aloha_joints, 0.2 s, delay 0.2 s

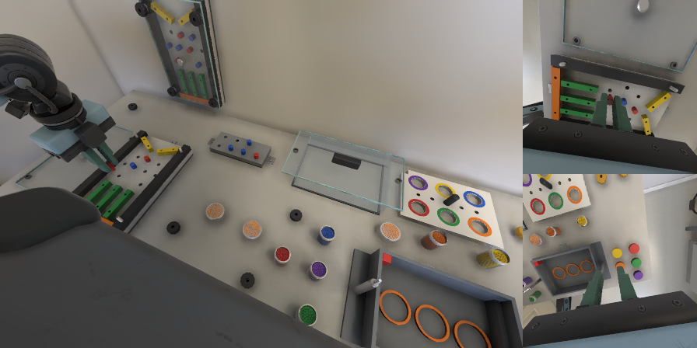R joints 131 79 -74 128 106 -107 51, 372 -367 182, 0 0 -100, 0 -100 0, 26. L joints 118 97 -84 128 -89 90 121, 347 457 66, 0 0 -100, 100 2 0, 11. Torso joints 315. Base. Camera 210 30 427, 55 24 -80, 40 -91 0
[2.051, 1.701, -1.462, 2.227, -1.555, 1.569, 2.115, 0.10, 2.290, 1.387, -1.297, 2.228, 1.850, -1.875, 0.889, 0.24, 0.315, 0.000, 0.000, 0.000]

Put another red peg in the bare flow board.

[2.076, 1.702, -1.544, 2.226, -1.594, 1.526, 2.112, 0.06, 2.286, 1.387, -1.300, 2.229, 1.847, -1.872, 0.888, 0.24, 0.317, 0.000, 0.000, 0.000]
